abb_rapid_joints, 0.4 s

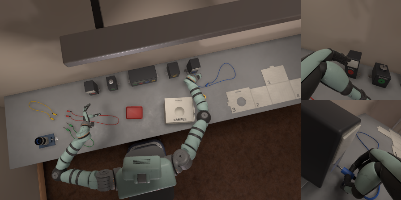R joints 70 63 -70 54 71 -78 139, 648 -541 36, 33 0 -95, 1 -100 0, 1, tips 16 28 90, 16 47 91, 5 38 52. L joints 29 76 -12 131 61 -68 133, 524 253 216, 45 -64 -62, -82 -57 0, 81, tips 13 10 103, 18 -89 104, 3 -89 105. Torso joints 204. Base. Camera 257 -75 1510, 19 -5 -98, -23 -97 0
T_ROB_R: MoveAbsJ [69.8,62.5,-69.7,54.4,70.9,-78.4,138.9], vmax, fine, tool0;
T_ROB_R: g_MoveTo 1.4;
T_ROB_R: Set_thumb [16.4,28.2,90.3];
T_ROB_R: Set_index [15.5,46.7,91.2];
T_ROB_R: Set_middle [5.4,37.7,52.3];
T_ROB_L: MoveAbsJ [29.1,76.5,-11.6,131.0,61.2,-68.3,132.6], vmax, fine, tool0;
T_ROB_L: g_MoveTo 80.6;
T_ROB_L: Set_thumb [12.7,10.3,103.3];
T_ROB_L: Set_index [17.8,-89.0,104.3];
T_ROB_L: Set_middle [3.4,-89.5,105.3];
Set_torso [203.7];
Set_base [0.0,0.0,0.0];

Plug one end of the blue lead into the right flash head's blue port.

T_ROB_R: MoveAbsJ [70.3,61.3,-69.6,52.3,70.7,-78.0,137.8], vmax, fine, tool0;
T_ROB_R: g_MoveTo 0.0;
T_ROB_R: Set_thumb [17.3,39.9,84.9];
T_ROB_R: Set_index [18.6,34.7,83.1];
T_ROB_R: Set_middle [5.4,37.7,52.5];
Set_base [0.0,0.1,0.0];
